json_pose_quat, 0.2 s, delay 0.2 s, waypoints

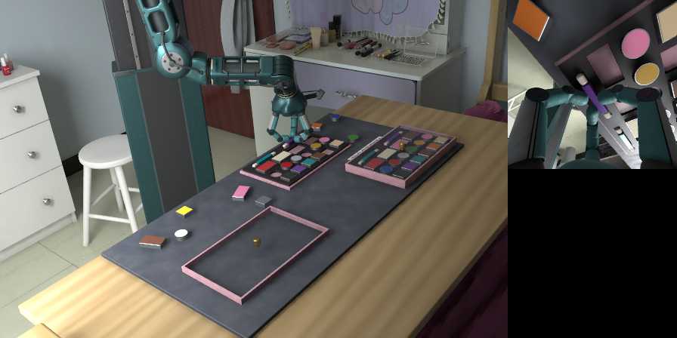R 84 329 23, -1 1 -100, 90 -44 -2, 16, tips 0 -16 134, 15 9 135, -13 8 134. Base. Camera 1492 -46 730, -87 16 -47, 23 97 -10
{"arm": {"position": [0.084, 0.329, 0.023], "rotation": [0.008, -0.848, -0.530, 0.003], "gripper": 0.016, "thumb": [0.000, -0.016, 0.134], "index": [0.015, 0.009, 0.135], "middle": [-0.013, 0.008, 0.134]}, "base": [0.000, 0.000, 0.000]}

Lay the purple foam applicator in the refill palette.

{"arm": {"position": [0.084, 0.329, 0.021], "gripper": 0.001, "thumb": [0.000, -0.015, 0.134], "index": [0.010, 0.006, 0.132], "middle": [-0.010, 0.006, 0.132]}}
